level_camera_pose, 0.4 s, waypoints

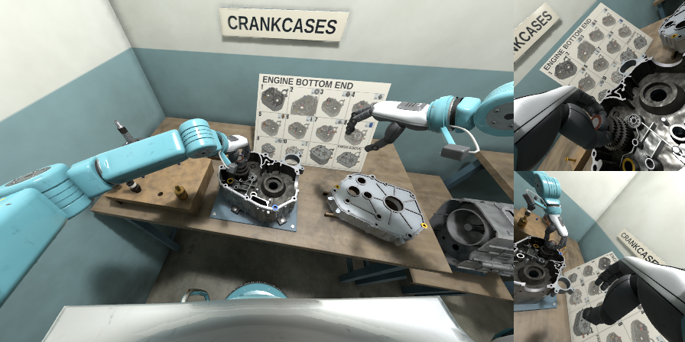R 268 300 339, -19 96 22, -62 -29 73, 48, tips 15 15 125, 21 78 125, 4 78 126. L -56 443 382, 3 100 8, -52 8 -85, 25, tips 13 -27 124, 24 -65 125, 7 -69 125. Base. Camera 604, 0 79 61, 100 0 0
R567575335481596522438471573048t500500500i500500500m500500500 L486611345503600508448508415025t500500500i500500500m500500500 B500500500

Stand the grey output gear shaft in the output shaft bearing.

Ri500500501 L486611346502600504447505415010t502490498i499505498m499505498
